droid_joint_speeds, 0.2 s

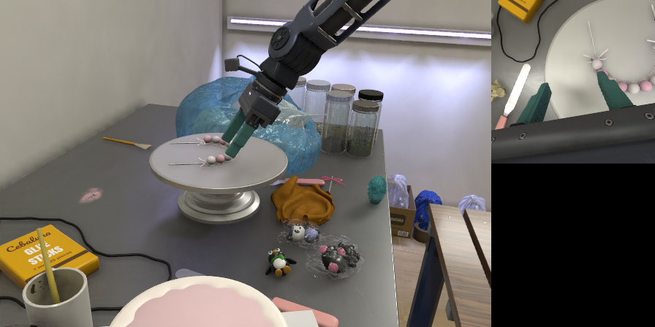R joints -85 29 -1 107 48 21 110, 157 707 188, -22 50 -84, 92 39 -1, 70. Camera -615 480 510, 88 22 -42, 26 -97 3

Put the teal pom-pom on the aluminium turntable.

[0.73, -0.27, 0.62, 0.55, 0.59, -0.14, -0.98, 0.33]
